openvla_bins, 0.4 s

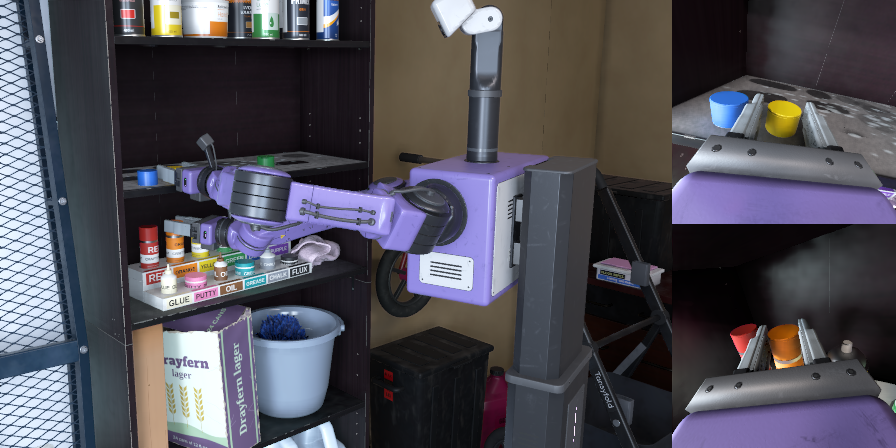R -387 0 1805, -94 -14 30, 33 -20 92, 41. L -356 -118 1654, -73 -22 65, 68 -16 71, 55. Base. Camera 1422, 0 -98 -22

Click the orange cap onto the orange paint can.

128 142 131 126 130 122 77 132 127 126 128 128 129 150 128 128 128
